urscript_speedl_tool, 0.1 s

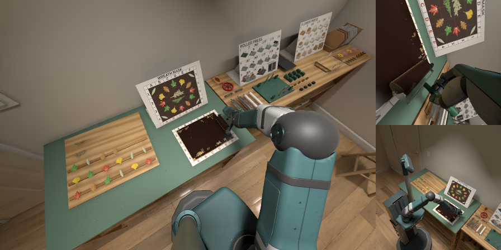R 272 703 472, 47 84 27, -50 1 86, 10, tips 16 33 124, 24 58 125, 7 58 125. Base. Head 58 60. Camera 788, 0 87 50, 100 0 0

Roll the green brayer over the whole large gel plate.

speedl(in_tool([0.240, 0.041, -0.045, 0.02, 0.36, 0.00]), a=5)
rq_move(255)
set_thumb([0.000, 0.000, 0.000])
set_index([0.000, 0.000, 0.000])
set_middle([0.000, 0.000, 0.000])
set_base([0.000, 0.000, 0.00])
set_head([0.00, 0.00])
